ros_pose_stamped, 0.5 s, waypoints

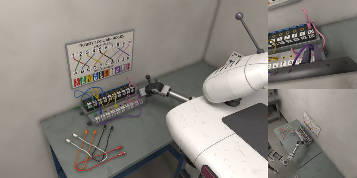R 880 -104 107, 76 10 -64, 13 -99 0, 12. Base. Camera -142 542 1025, 69 -41 -60, -47 -88 6
pose: {position: {x: 0.8800, y: -0.1039, z: 0.1070}, orientation: {x: -0.905, y: -0.061, z: -0.421, w: 0.027}}
gripper: {position: 0.0123}
base: {forward: 0.0000, left: 0.0000, turn_left: 0.000}

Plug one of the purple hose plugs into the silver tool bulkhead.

pose: {position: {x: 0.8799, y: -0.1041, z: 0.1012}, orientation: {x: -0.905, y: -0.061, z: -0.420, w: 0.027}}
gripper: {position: 0.0002}
base: {forward: 0.0001, left: -0.0001, turn_left: 0.000}
